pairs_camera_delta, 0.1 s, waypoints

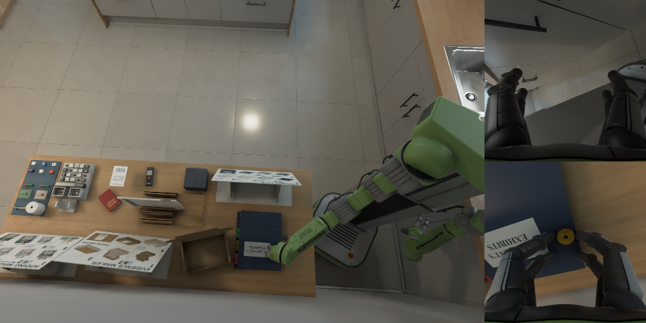R 173 468 1295, 0 36 93, 94 31 -12, 33, tips 18 -24 146, 18 24 147, -18 25 146, -18 -25 146. L 978 357 1472, 54 -36 76, -33 74 59, 126, tips 19 74 147, 18 -74 146, -18 -74 147, -18 74 147. Base. Camera 2199, 0 -36 -93

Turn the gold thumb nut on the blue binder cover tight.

R: position x=+8 y=+0 z=+0 rotation rx=+0.0 ry=-11.2 rz=-28.8 grip=+1 thumb thumb_x=+0 thumb_y=-2 thumb_z=+0 index index_x=+0 index_y=+1 index_z=+0 middle middle_x=+0 middle_y=+0 middle_z=+0 ring ring_x=+0 ring_y=+0 ring_z=+0 | L: position x=+1 y=+0 z=+0 thumb thumb_x=+0 thumb_y=+0 thumb_z=+0 index index_x=+0 index_y=+0 index_z=+0 middle middle_x=+0 middle_y=+0 middle_z=+0 ring ring_x=+0 ring_y=+0 ring_z=-1 | base forward=+1 left=+0 turn_left=+0.0
